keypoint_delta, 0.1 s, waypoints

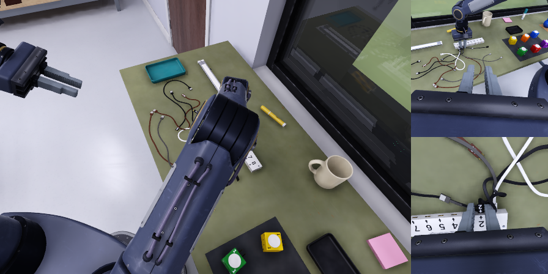R 94 683 456, 0 100 0, -44 0 90, 17. L -291 376 370, 87 48 -4, -3 -3 -100, 18. Camera 702, 2 84 54, 100 -3 0

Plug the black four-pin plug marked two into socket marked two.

R501481497500500502500499502 L513512493500499501500499501
